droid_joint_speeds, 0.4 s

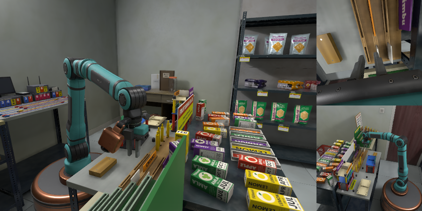R joints -9 10 94 0 76 64, 746 108 111, -1 0 -100, 82 58 -1, 23. Base. Camera 1304 -169 458, -79 56 -24, 57 82 1

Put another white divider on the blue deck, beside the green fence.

[0.05, 0.12, -0.05, 0.00, -0.07, -0.05, 0.79, 0.000, 0.000, 0.000]
